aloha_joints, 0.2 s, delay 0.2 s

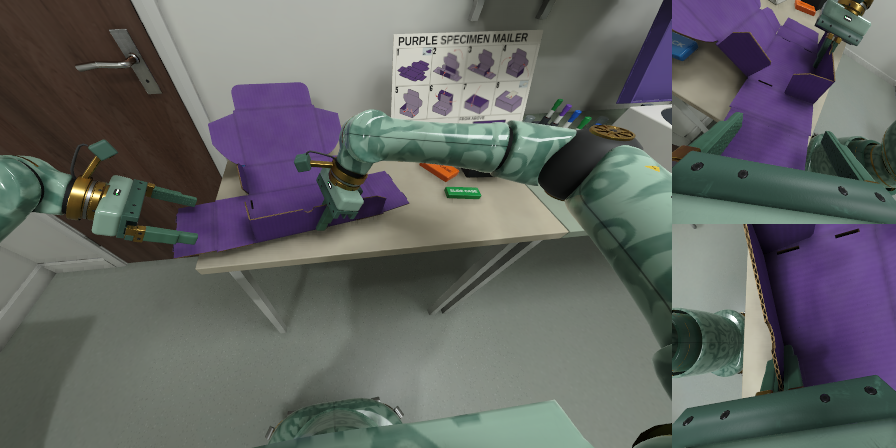R joints 99 27 -91 95 121 -78 -16, 515 -12 29, -9 41 -91, 98 22 0, 3. L joints 48 61 -27 106 132 -86 -16, 518 244 81, 16 -75 -64, -94 -32 14, 110. Torso joints 196. Base. Head -7 52. Camera 206 -8 421, 61 -7 -79, -12 -99 0
[0.839, 1.061, -0.467, 1.852, 2.298, -1.493, -0.278, 1.00, 1.722, 0.464, -1.593, 1.659, 2.110, -1.362, -0.273, 0.03, 0.196, 0.000, 0.000, 0.000, -0.120, 0.908]

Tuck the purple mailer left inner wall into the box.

[0.941, 1.043, -0.450, 1.530, 2.393, -1.683, -0.488, 1.00, 1.660, 0.525, -1.523, 1.662, 2.163, -1.308, -0.378, 0.00, 0.196, 0.000, 0.000, 0.000, -0.119, 0.908]
